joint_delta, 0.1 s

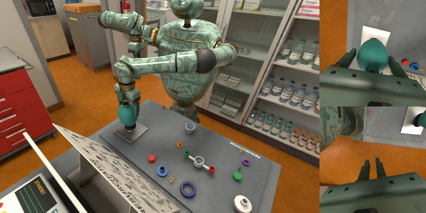R joints 125 43 -87 132 -101 113 -58, 332 -149 271, 0 0 -100, 94 34 0, 18. L joints 112 8 -107 70 136 -93 87, 560 14 161, 1 -7 -100, -2 100 -7, 92. Torso joints 288. Base. Camera 925 489 625, -62 -49 -61, -63 77 2

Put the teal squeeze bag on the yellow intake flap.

L503467485468514469512500 B500500500
